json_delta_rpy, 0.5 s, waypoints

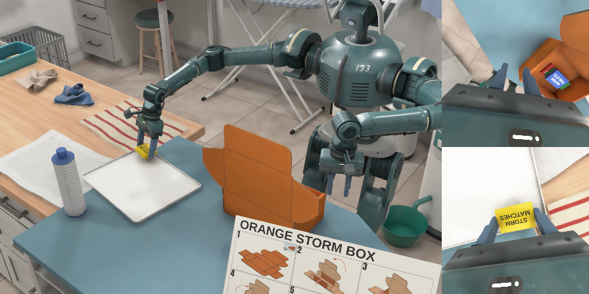R 567 -522 42, 29 -7 -96, -24 -97 0, 73. L 518 212 172, 0 -1 -100, 45 -89 1, 32. Base. Camera 1574 720 1086, -63 -55 -55, -64 77 -4

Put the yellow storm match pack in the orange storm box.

{"right": {"position": {"x": -20.5, "y": 87.1, "z": 50.0}, "rotation": {"roll": 0.1, "pitch": 0.3, "yaw": -13.7}, "grip": 0.64}, "left": {"position": {"x": -0.9, "y": -0.8, "z": -0.8}, "rotation": {"roll": 0.3, "pitch": -0.2, "yaw": -0.4}}, "base": {"forward": 0.0, "left": -0.2, "turn_left": 0.0}}
